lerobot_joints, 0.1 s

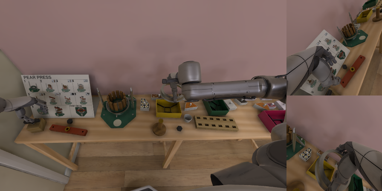R joints 43 72 -62 136 32 -83 92, 550 -290 1106, -1 0 -100, 97 -25 -1, 104, tips 8 -20 128, 25 119 131, 6 120 131, -11 117 130. L joints 53 83 -73 107 94 -31 -13, 607 401 1057, 0 0 -100, -72 70 0, 48, tips 13 -18 134, 24 -83 136, 6 -83 135, -11 -84 131. Torso joints 903. Base. Head -15 48. Camera 132 -20 1600, 64 -17 -75, -26 -97 0
{"right_j1.pos": 43.5, "right_j2.pos": 72.2, "right_j3.pos": -62.3, "right_j4.pos": 136.4, "right_j5.pos": 31.6, "right_j6.pos": -82.5, "right_j7.pos": 92.2, "right_grip.pos": 100, "right_thumb_x.pos": 7.6, "right_thumb_y.pos": -19.9, "right_thumb_z.pos": 128.1, "right_index_x.pos": 25.3, "right_index_y.pos": 118.6, "right_index_z.pos": 130.9, "right_middle_x.pos": 6.4, "right_middle_y.pos": 119.6, "right_middle_z.pos": 131.4, "right_ring_x.pos": -10.9, "right_ring_y.pos": 117.3, "right_ring_z.pos": 129.5, "left_j1.pos": 53.3, "left_j2.pos": 83.4, "left_j3.pos": -73.1, "left_j4.pos": 107.4, "left_j5.pos": 93.6, "left_j6.pos": -30.9, "left_j7.pos": -13.2, "left_grip.pos": 47, "left_thumb_x.pos": 13.3, "left_thumb_y.pos": -18.4, "left_thumb_z.pos": 134.0, "left_index_x.pos": 24.5, "left_index_y.pos": -82.8, "left_index_z.pos": 135.7, "left_middle_x.pos": 6.3, "left_middle_y.pos": -83.1, "left_middle_z.pos": 135.0, "left_ring_x.pos": -11.2, "left_ring_y.pos": -83.8, "left_ring_z.pos": 131.3, "t1.pos": 902.9, "forward.pos": 0.0, "left.pos": 0.0, "turn_left.pos": 0.0, "pan.pos": -15.1, "tilt.pos": 48.1}

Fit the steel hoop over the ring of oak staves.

{"right_j1.pos": 49.5, "right_j2.pos": 63.2, "right_j3.pos": -65.0, "right_j4.pos": 132.9, "right_j5.pos": 32.2, "right_j6.pos": -88.7, "right_j7.pos": 93.9, "right_grip.pos": 100, "right_thumb_x.pos": 3.6, "right_thumb_y.pos": 10.1, "right_thumb_z.pos": 133.1, "right_index_x.pos": 21.3, "right_index_y.pos": 99.6, "right_index_z.pos": 134.9, "right_middle_x.pos": 6.6, "right_middle_y.pos": 107.4, "right_middle_z.pos": 133.5, "right_ring_x.pos": -10.0, "right_ring_y.pos": 108.6, "right_ring_z.pos": 131.5, "left_j1.pos": 53.3, "left_j2.pos": 83.6, "left_j3.pos": -73.0, "left_j4.pos": 107.5, "left_j5.pos": 93.8, "left_j6.pos": -30.9, "left_j7.pos": -13.3, "left_grip.pos": 47, "left_thumb_x.pos": 13.4, "left_thumb_y.pos": -18.0, "left_thumb_z.pos": 133.6, "left_index_x.pos": 24.4, "left_index_y.pos": -82.7, "left_index_z.pos": 135.8, "left_middle_x.pos": 6.3, "left_middle_y.pos": -83.3, "left_middle_z.pos": 135.0, "left_ring_x.pos": -11.3, "left_ring_y.pos": -84.4, "left_ring_z.pos": 131.3, "t1.pos": 901.9, "forward.pos": -0.2, "left.pos": -0.1, "turn_left.pos": 0.0, "pan.pos": -14.9, "tilt.pos": 48.0}
